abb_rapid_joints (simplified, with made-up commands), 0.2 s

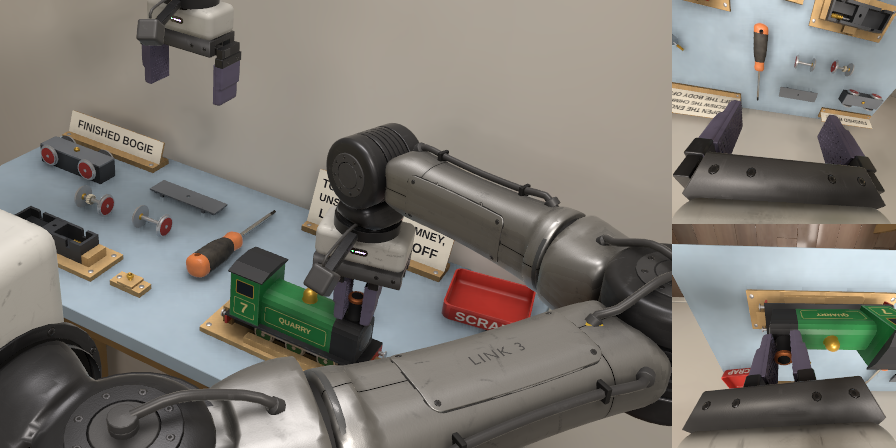R joints 95 43 -97 113 92 -85 58, 474 -173 952, 0 0 -100, -20 98 0, 18. L joints 103 28 -90 79 100 -98 53, 598 144 1086, 0 0 -100, 0 100 0, 94. Torso joints 432. Base. Camera -183 -438 1499, 77 35 -53, 47 -88 10
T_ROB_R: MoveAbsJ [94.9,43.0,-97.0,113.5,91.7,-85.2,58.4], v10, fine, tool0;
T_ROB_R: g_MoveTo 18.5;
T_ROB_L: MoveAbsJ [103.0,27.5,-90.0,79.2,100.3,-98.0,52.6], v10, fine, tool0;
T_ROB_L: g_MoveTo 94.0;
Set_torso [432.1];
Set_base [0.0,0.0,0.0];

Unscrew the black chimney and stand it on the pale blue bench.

T_ROB_R: MoveAbsJ [94.4,43.1,-96.5,113.4,91.5,-85.5,30.2], v10, fine, tool0;
T_ROB_R: g_MoveTo 0.0;
T_ROB_L: MoveAbsJ [103.1,27.5,-90.0,79.2,100.4,-98.1,52.5], v20, fine, tool0;
